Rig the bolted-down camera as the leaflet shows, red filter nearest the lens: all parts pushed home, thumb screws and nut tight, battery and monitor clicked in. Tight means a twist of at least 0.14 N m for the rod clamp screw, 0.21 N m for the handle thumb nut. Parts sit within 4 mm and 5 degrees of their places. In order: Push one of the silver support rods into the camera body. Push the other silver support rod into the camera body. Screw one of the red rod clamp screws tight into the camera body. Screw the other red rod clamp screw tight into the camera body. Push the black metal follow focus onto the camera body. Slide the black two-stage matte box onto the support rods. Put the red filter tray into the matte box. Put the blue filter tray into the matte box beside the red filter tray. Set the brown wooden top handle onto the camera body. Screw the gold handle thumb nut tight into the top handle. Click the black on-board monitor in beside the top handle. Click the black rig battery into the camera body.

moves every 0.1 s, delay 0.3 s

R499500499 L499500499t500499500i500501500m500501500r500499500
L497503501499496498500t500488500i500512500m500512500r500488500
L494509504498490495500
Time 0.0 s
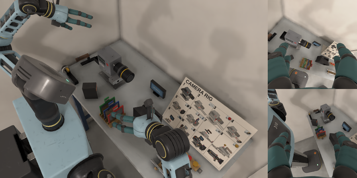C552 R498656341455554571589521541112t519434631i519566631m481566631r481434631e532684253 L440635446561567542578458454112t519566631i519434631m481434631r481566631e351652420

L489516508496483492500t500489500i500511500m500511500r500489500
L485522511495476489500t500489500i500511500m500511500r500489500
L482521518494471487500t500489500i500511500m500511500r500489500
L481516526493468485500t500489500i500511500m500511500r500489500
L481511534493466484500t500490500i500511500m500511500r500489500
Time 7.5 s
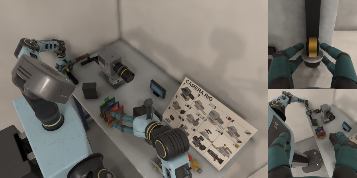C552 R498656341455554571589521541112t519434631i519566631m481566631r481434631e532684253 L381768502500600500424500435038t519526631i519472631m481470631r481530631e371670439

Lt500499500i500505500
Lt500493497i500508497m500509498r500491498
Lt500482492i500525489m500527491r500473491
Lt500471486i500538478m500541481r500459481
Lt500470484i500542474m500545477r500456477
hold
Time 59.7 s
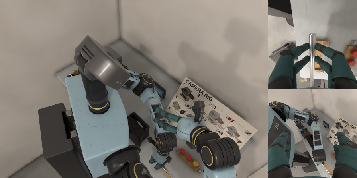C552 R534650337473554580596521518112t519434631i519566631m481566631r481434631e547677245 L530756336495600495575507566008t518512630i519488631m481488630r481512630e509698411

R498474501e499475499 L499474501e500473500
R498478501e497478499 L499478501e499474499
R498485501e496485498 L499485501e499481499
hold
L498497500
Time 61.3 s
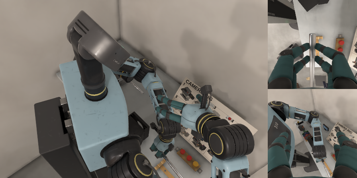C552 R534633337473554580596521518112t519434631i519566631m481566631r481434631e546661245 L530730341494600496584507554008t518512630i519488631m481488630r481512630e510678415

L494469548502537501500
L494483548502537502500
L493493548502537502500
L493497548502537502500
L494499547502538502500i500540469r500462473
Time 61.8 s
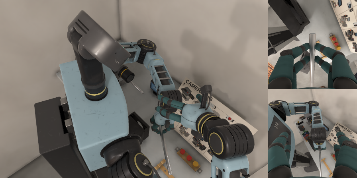C552 R534633337473554580596521518112t519434631i519566631m481566631r481434631e546661244 L529710360494600501600506507008t518512630i519488631m481488630r481512630e511663431

L495499545501538502500
L497499543501537501500
L499499540501537501500
L500499538502537501500
L501500537502537501500
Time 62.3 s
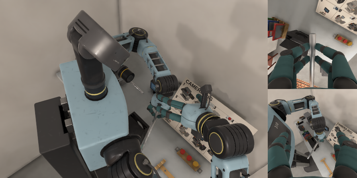C552 R534633337473554580596521518112t519434631i519566631m481566631r481434631e546661244 L527709380493600507589509455007t518512630i519488631m481488630r481512630e502658445

L501501537502537501500
L500509536502537501500
L499519534501537501500
L497535532501537501500
L495550530501537501500
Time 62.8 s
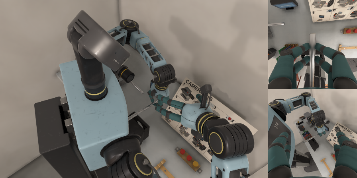C552 R534633338473554580596521518112t519434631i519566631m481566631r481434631e546661244 L528709394497599511558510419007t518512630i519488631m481488630r481512630e492654455

L494561529502538500500
L492567528501538500500
L489566527501538500500
L484561524501537500500
L474548519501537500500
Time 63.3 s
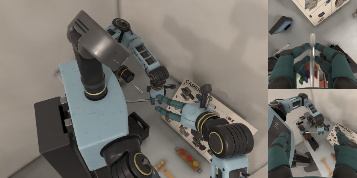C552 R534632338473554580596521518112t519434631i519566631m481566631r481434631e546661244 L528725408502599513508512401007t518512630i519488631m481488630r481512630e481656460

L464534514501537500500
L454522510501538501500
L452516509501536501500
L466521517501528501500
L484528526501518501500
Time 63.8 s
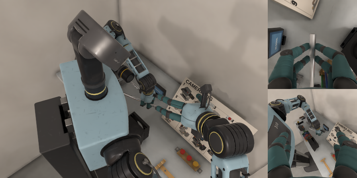C552 R534633338473554580596521518112t519434631i519566631m481566631r481434631e546661244 L519749418508599511450514414007t518512630i519488631m481488630r481512630e470661463

R500500500 L497526531
L501517530
L500507520
L499502510
hold
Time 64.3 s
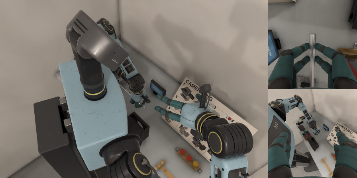C552 R534632338473554580596521518112t519434631i519566631m481566631r481434631e546661245 L509758425511599509426514434007t518512630i519488631m481488630r481512630e460659465

hold
hold
hold
hold
hold
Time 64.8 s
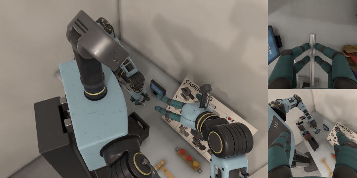C552 R534632338473554580596521518112t519434631i519566631m481566631r481434631e546661245 L509760430511599509426514435007t518512630i519488631m481488630r481512630e458658465

L499500499
hold
hold
L499499499
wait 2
L498499500500501500500
L496499502
L495499503
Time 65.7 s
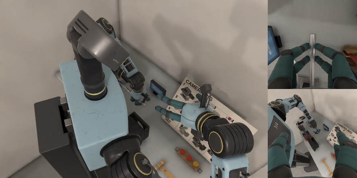C552 R534633338473554580596521518112t519434631i519566631m481566631r481434631e546661245 L509760430511599509426514435007t518512630i519488631m481488630r481512630e458659465

L494500504
L494500504
L494500505
L494499505
L499499499
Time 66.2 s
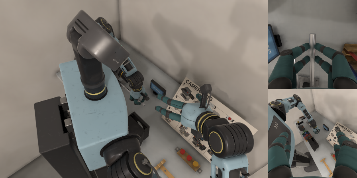C552 R534633338473554580596521518112t519434631i519566631m481566631r481434631e546661245 L508760431511599509425514435007t518512630i519488631m481488630r481512630e457658465

hold
hold
hold
hold
hold
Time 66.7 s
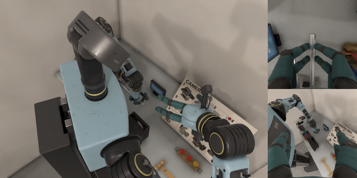C552 R534633337473554580596521518112t519434631i519566631m481566631r481434631e546661244 L507760431511599509425514435007t518512630i519488631m481488630r481512630e455658465

hold
L499499500
L498500502
L496500503
L495500504
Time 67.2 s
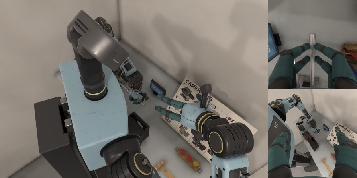C552 R534633338473554580596521518112t519434631i519566631m481566631r481434631e546661245 L507760432511599509425514435007t518512630i519488631m481488630r481512630e456658465

L495499504
L496499503
Lt500475487i500540468m500538472
hold
hold
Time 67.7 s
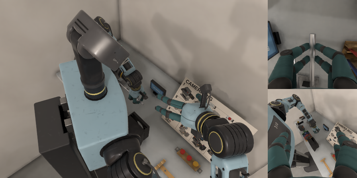C552 R534633338473554580596521518112t519434631i519566631m481566631r481434631e546661245 L506760433511599509425514435007t518512630i519488631m481488630r481512630e454657465

L495500506
L490500512
L484500518
L480500521500501499500
L480500522
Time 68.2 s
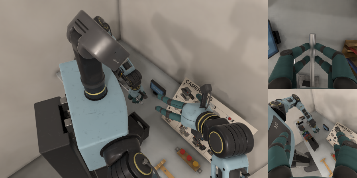C552 R534633338473554580596521518112t519434631i519566631m481566631r481434631e546661245 L505760434511599509425514435008t518512630i519488630m481488630r481512630e453657466

L481500521
L486500516
L489500512
L493500508
L495499505
